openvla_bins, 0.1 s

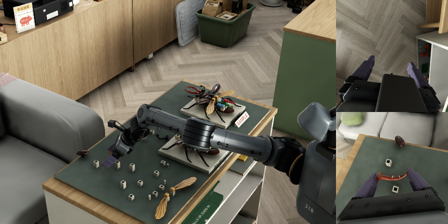R -239 181 1951, -62 59 52, 15 -56 81, 82. L 169 690 1538, -2 84 54, -55 -46 70, 94. Base. Camera 2110, 2 -84 -54

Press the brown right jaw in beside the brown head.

143 119 135 134 122 109 198 128 128 128 128 128 128 255 128 128 128
